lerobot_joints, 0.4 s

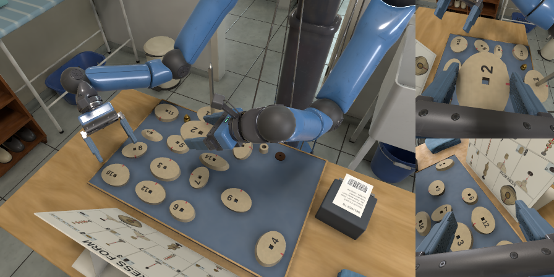R joints 30 37 74 60 -105 105, 643 -321 189, 35 76 -54, 91 -42 0, 93. L joints -17 31 101 54 -102 131, 538 -107 261, -1 -83 -56, -100 3 -2, 79. Torso joints 653. Base. Camera 930 159 821, -53 -33 -78, -48 88 -5
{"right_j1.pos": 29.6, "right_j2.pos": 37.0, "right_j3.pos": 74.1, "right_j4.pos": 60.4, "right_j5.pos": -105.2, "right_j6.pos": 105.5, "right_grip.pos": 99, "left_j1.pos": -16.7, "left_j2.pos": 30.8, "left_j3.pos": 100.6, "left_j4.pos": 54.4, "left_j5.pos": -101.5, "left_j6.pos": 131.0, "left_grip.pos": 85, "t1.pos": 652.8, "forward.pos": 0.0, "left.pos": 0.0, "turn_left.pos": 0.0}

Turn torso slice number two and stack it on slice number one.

{"right_j1.pos": 29.6, "right_j2.pos": 37.0, "right_j3.pos": 74.2, "right_j4.pos": 60.3, "right_j5.pos": -105.2, "right_j6.pos": 105.5, "right_grip.pos": 99, "left_j1.pos": -24.0, "left_j2.pos": 30.2, "left_j3.pos": 116.1, "left_j4.pos": 52.7, "left_j5.pos": -105.9, "left_j6.pos": 145.6, "left_grip.pos": 75, "t1.pos": 652.8, "forward.pos": -0.1, "left.pos": -0.2, "turn_left.pos": 0.0}
